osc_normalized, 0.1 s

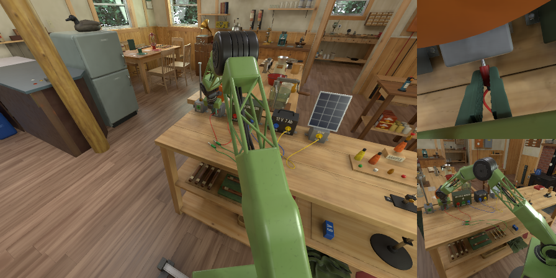R 1050 41 918, 30 -20 -93, -53 -85 1, 12. Base. Head -6 38. Camera 25 187 1502, 78 -8 -62, -10 -100 0

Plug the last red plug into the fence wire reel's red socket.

[0.023, -0.007, -0.003, 0.000, 0.000, 0.000, 0.88, 0.000, 0.000, 0.000, 0.000, 0.000]
